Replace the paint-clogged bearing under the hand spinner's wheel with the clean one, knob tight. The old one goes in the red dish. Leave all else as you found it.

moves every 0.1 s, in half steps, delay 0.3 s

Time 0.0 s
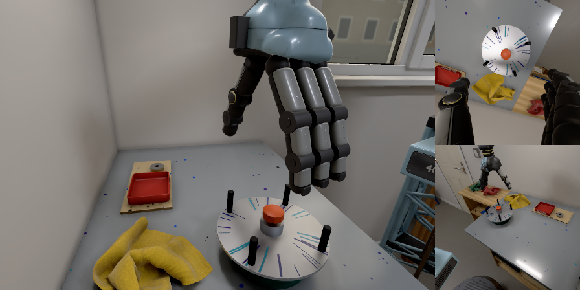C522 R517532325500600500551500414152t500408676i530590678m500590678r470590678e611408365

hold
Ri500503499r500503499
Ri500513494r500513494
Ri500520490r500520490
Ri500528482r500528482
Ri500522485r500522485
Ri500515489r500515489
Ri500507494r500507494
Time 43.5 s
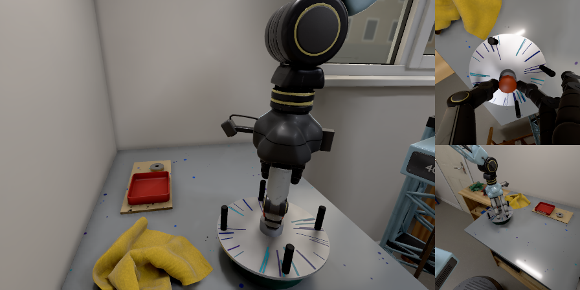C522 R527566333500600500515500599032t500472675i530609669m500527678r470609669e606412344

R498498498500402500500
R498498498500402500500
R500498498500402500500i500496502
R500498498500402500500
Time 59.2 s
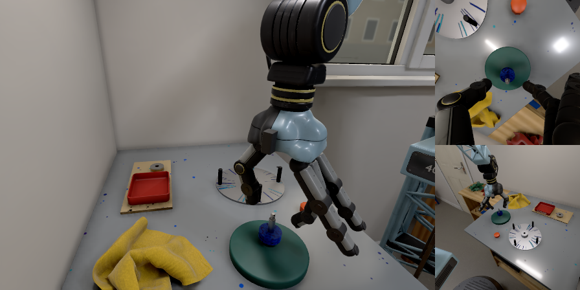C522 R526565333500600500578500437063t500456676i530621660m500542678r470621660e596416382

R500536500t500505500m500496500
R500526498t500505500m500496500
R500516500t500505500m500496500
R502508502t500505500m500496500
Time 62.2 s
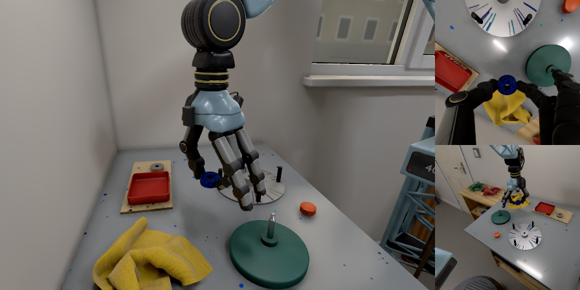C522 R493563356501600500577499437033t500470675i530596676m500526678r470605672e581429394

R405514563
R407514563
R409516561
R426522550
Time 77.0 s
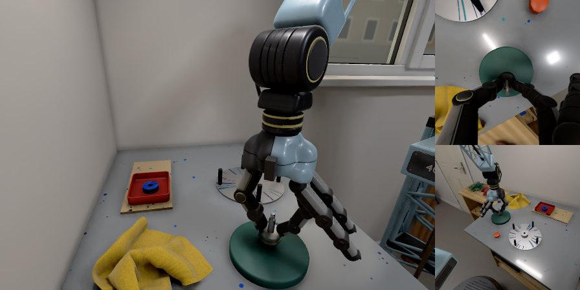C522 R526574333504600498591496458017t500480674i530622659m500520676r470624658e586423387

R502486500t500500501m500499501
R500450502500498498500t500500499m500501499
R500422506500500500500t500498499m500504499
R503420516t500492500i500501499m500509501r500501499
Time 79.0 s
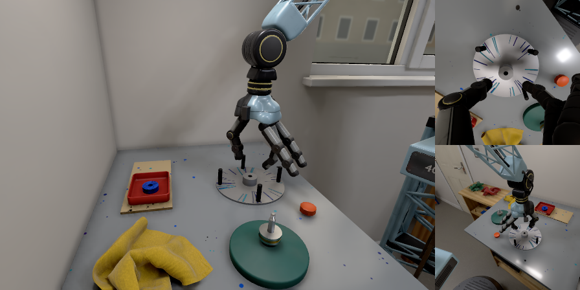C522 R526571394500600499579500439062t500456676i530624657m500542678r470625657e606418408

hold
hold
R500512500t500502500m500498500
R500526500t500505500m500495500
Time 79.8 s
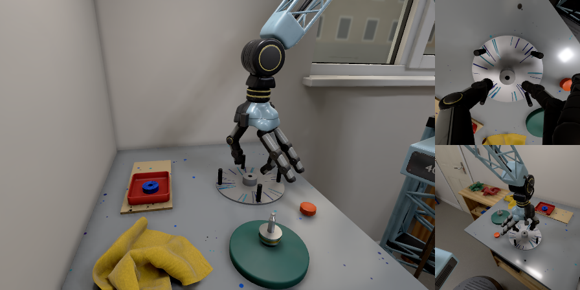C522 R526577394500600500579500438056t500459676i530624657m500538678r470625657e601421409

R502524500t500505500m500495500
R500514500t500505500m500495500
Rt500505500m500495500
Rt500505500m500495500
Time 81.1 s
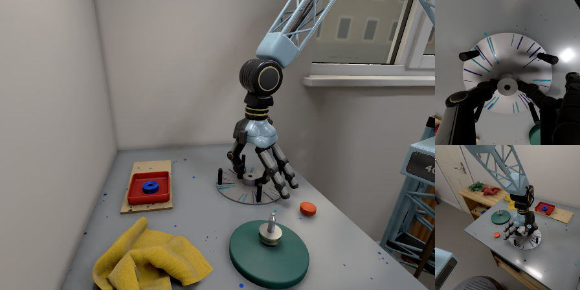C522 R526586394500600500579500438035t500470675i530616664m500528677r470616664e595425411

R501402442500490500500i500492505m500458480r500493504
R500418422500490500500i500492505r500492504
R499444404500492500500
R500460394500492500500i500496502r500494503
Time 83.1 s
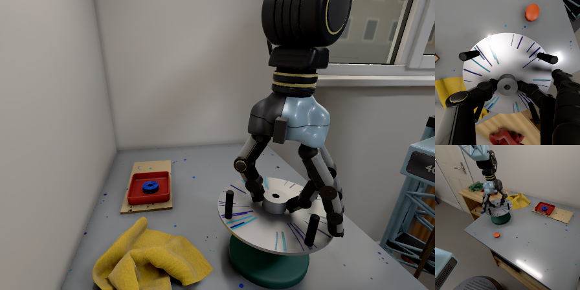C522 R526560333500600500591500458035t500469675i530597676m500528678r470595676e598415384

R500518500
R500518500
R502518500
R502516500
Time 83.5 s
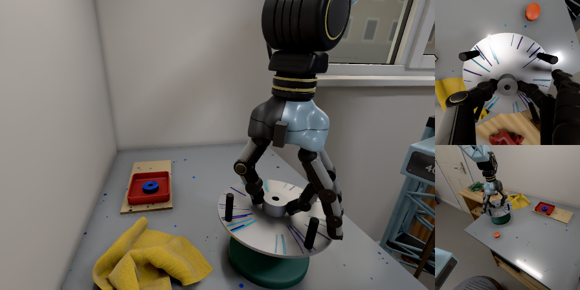C522 R526562333500600500591500458035t500469675i530597676m500528678r470595676e596416384

R500512500
R500508500
hold
hold
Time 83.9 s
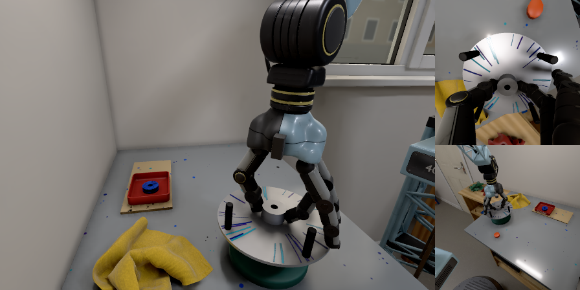C522 R526566333500600500591500458035t500469675i530597676m500528678r470595676e594417384

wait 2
R500498500
R500504500
R500514500
R500520500
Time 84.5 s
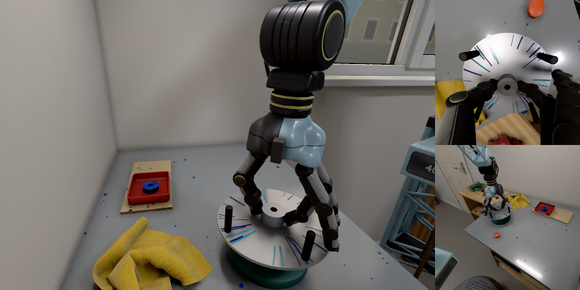C522 R526567333500600500591500458035t500469675i530597676m500528678r470595676e593418384

R500518500
R500512500
R500510500
hold
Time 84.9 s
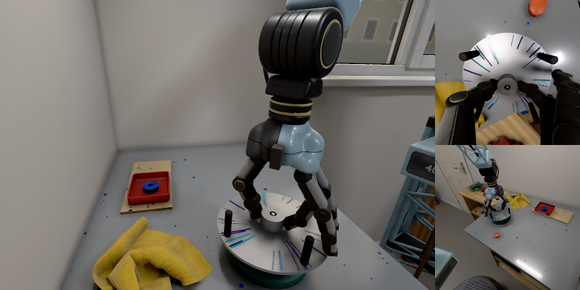C522 R526570333500600500591500458035t500470675i530597676m500528678r470595676e591419384

R500500500
hold
hold
R500502500t500515496m500477493
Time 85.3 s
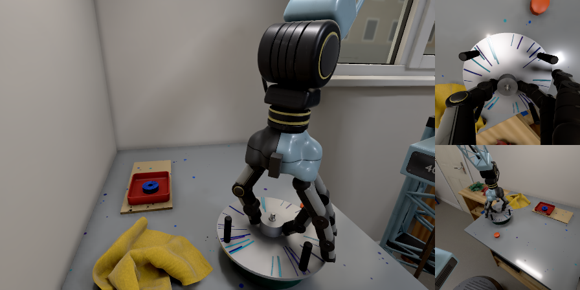C522 R526572333500600500591500458035t500469675i530597676m500528678r470595676e589420384

R500500500500498500500t500499500m500499500
Rm500501500
hold
Rt500500499
R502496500t500499500m500500499
R502472500t500495500i500502499m500504500r500502499e519490510
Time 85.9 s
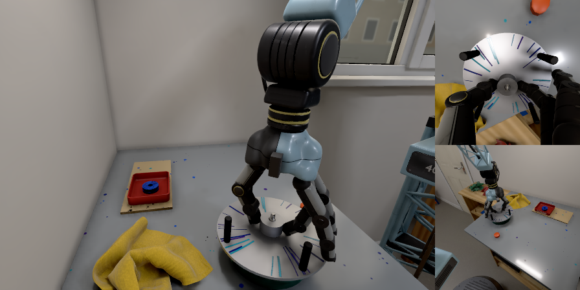C522 R526572333500600500591500458039t500467676i530597676m500530678r470595676e589420384

R502442500t500492500i500514492m500508500r500515492
R506422506500504500500i500520487r500517491
R513422513500510500500t500497500i500520487m500504500r500516490
R533450535500518500500i500513490r500514490
R556482559500526500500i500509493r500512491
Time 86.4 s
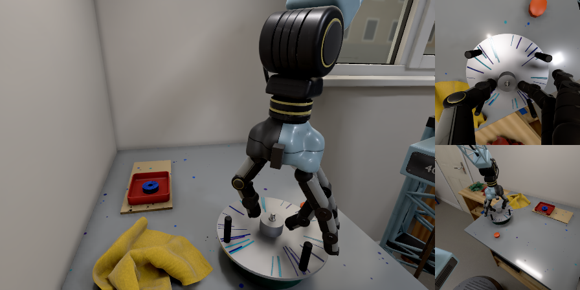C522 R527565333500600500591500458049t500462676i530605672m500535678r470603673e596417385

R570504578500530500500i500505495r500510492
R578512584500532498500
R580522584500532498500i500501499r500503497
R576534582500534498500i500505496
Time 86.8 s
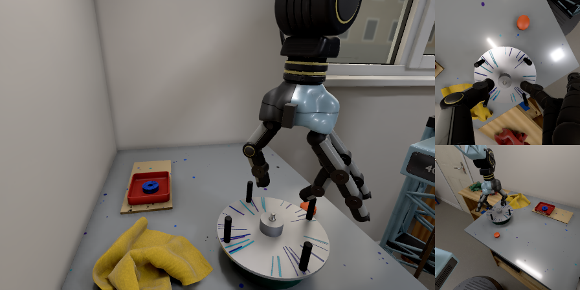C522 R534556341499600500584501446054t500460676i530622659m500537678r470621661e612409384

R565556571500534500500i500505496
R552576556500532500500
R533584535500528498500
R517576519502524498500
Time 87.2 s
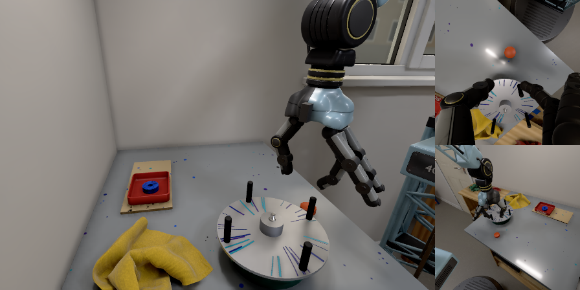C522 R548560356500600500571500430053t500460676i530622660m500537678r470624657e622405383

R506552506502516500500
R502526500
R502508500
R500502500500500500500
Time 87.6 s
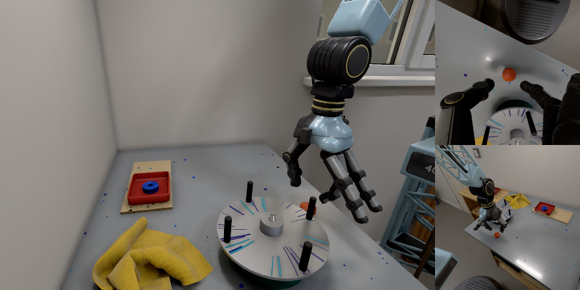C522 R556576364500600500555500417053t500460676i530623658m500537678r470624657e614409386

R500500500
hold
hold
hold
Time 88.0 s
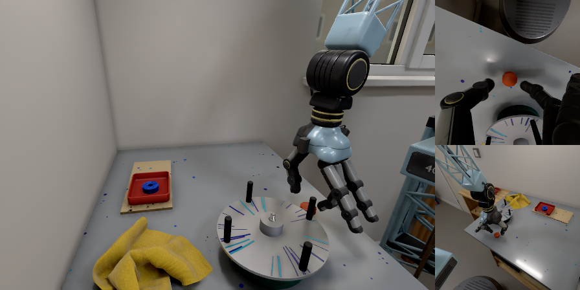C522 R556580364500600500553500415053t500460676i530623658m500537678r470625657e610410386

R502510498500496500500t500503500m500497500
R504522494500494500500t500504500m500496500
R504532494500492500500t500504500
R502532494500494500500t500504500m500496500
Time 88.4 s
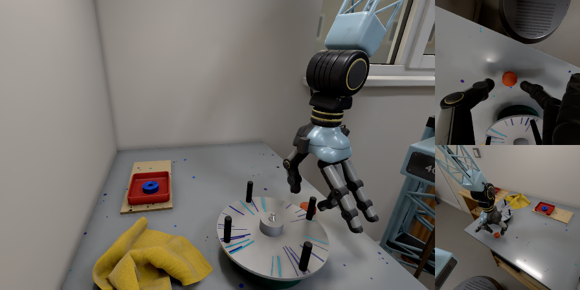C522 R557580364500600500553500415053t500461676i530623658m500537678r470625657e610410386

R502524498500496500500t500504500m500496500
R500514498t500504500m500496500
R500506500t500504500m500496500
Rt500504500m500496500
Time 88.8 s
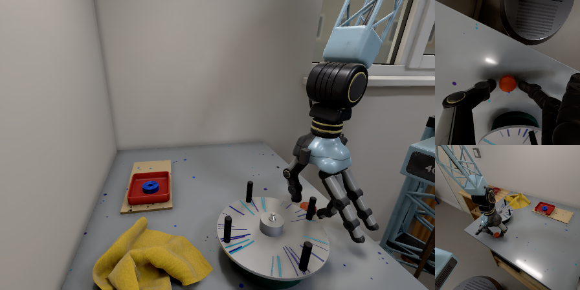C522 R557586363500600500557500418045t500465676i530623658m500533678r470625657e605412386

Rt500504500m500496500
Rt500504500
Rt500500501m500499500
Rt500505499i500499500m500491498r500497503
R500498500t500511496i500496503m500482494r500493506
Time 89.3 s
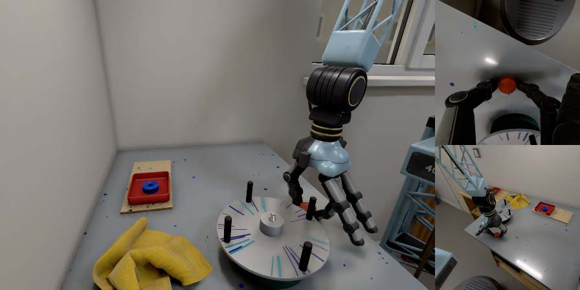C522 R557587363500600500557500418036t500469676i530623658m500528678r470625657e603413386

R500474500500498500500t500515495i500492506m500477492r500493506
R500446498500494500500i500493505r500492506
R496414494500488500500t500515495i500495503m500478492r500492506e585462487
R487398487500486500500i500498501r500492506e595460471
R472394474500484500500i500501499r500492505e585466465
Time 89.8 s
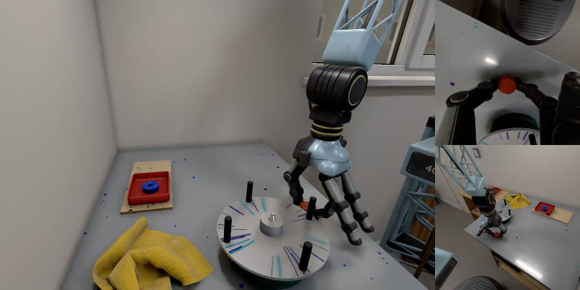C522 R557585363500600500558500418032t500471675i530615665m500526677r470619662e605412386

R463402461500484498500t500515496i500503498r500492505
R444424443498482498500r500492505
R429450430498482498500r500492505
R420478422498484500500r500493504
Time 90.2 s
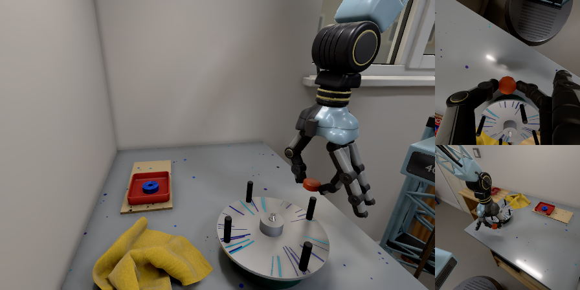C522 R554564360499600501566501425032t500471675i530604673m500526677r470609669e625404380

R416496417500484500500
R422504420500484500500
R429508428500486500500
R450522452498490502500t500510497i500503498m500484495r500498501
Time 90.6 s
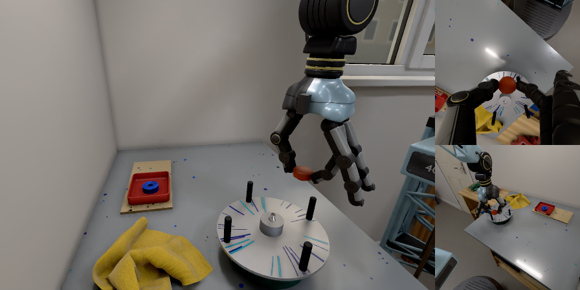C522 R540555346500600500574500433032t500471675i530605672m500526677r470600674e615407381

R474534474498492502500t500511496m500482494
R491532491t500510497m500484495r500498501
R498518498500498502500t500512496m500482494
Rt500507498m500489497r500498500
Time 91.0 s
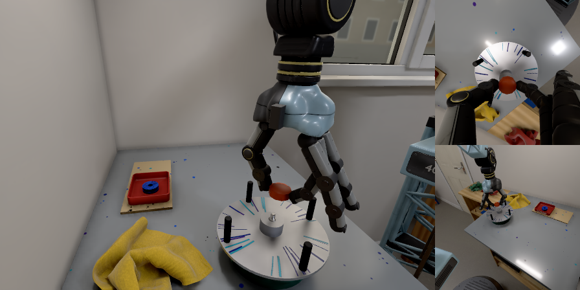C522 R527558333501600500580500440032t500471675i530605673m500526677r470598675e600414381

Rt500506499m500490498r500499500
Rr500498500
R500500500
R500502500
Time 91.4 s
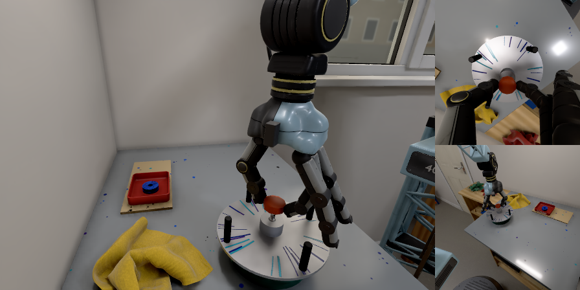C522 R526561333500600500581500441033t500471675i530605673m500527678r470596676e598415381

R500506500
R500510502
R500512502
R500512502
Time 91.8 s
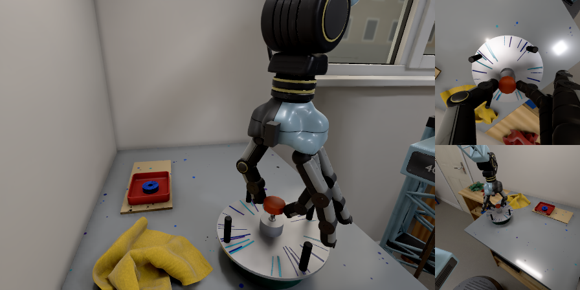C522 R526562333500600500581500441033t500470676i530605672m500527678r470594676e598415381

R500510500
R500510500
R500510500
R500508500
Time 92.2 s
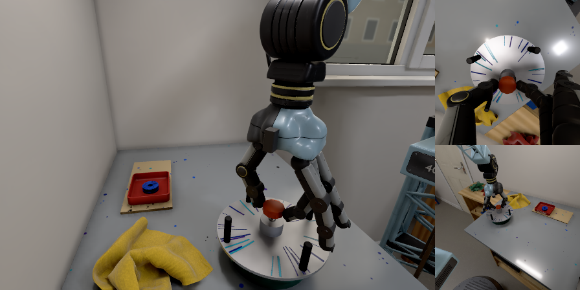C522 R526564333500600500581500441033t500470676i530605672m500527678r470594676e596416381

Rt500507498m500488496
Rt500509497m500486495
Rt500510497m500483495
Rt500512497m500481494
R500502500500502500500t500514495m500478492
R500502500500510500500m500477492
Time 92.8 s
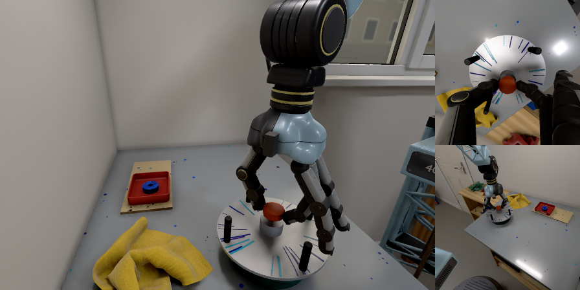C522 R526565333500600500581500441032t500471676i530605672m500527678r470594676e595416381

R500504500500522500500
R500504498500544500500
R500502498500564500500
R500502498500584500500
R500502500500596500500
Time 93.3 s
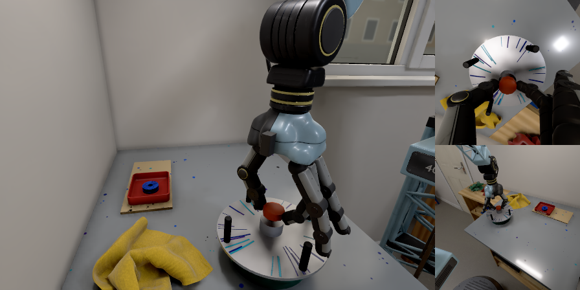C522 R526566333500600500571500430032t500472675i530605672m500527677r470595676e596416379

R498502500500602500500
R498502500500602500500
R500502500500602500500
R500502500500602500500e506496472
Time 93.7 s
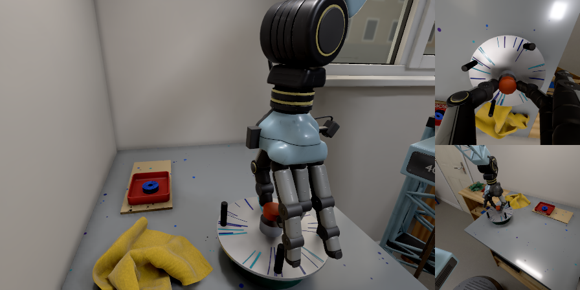C522 R527566333500600500516500401032t500471675i530605672m500527677r470595676e598414372

R500502500500602500500
R498502500500604500500
R500502500500604500500
R500502500500602500500
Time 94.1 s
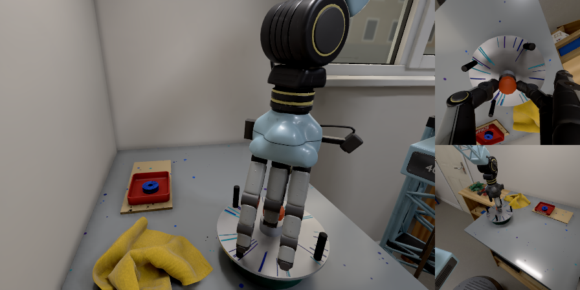C522 R527566333500600500455500411032t500471675i530605672m500527677r470595676e600413367

R500502502500602500500
R500502500500604500500
R500502500500604500500
R500504502498602500500
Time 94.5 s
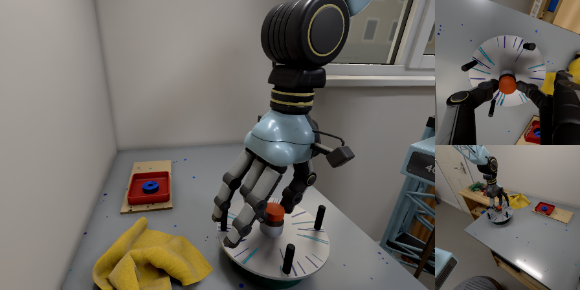C522 R526566333500600500405500470032t500471675i530605672m500527677r470595676e602412359

R502504502498602500500
R502502502500602498500
R502504500500604498500
R502504500500604498500
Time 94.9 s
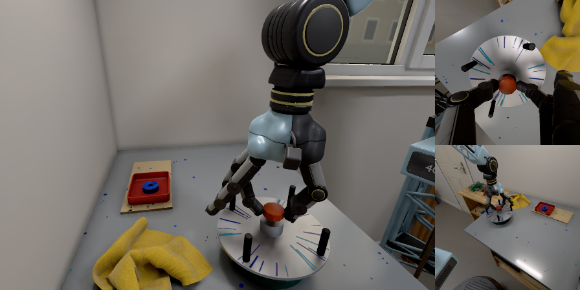C522 R526566333499600500408500540032t500471675i530605672m500526677r470595676e603412354

R502502500500602500500
R502504500500602500500
R502504500500602500500e506502478
R502504500498604500500
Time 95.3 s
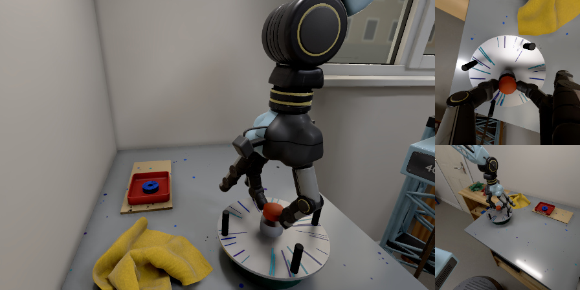C522 R526566333500600500457500590032t500471675i530605672m500526677r470595676e604412347

R502504500498602498500
R504504498500602498500
R502504498500594500500
R502502498500584500500
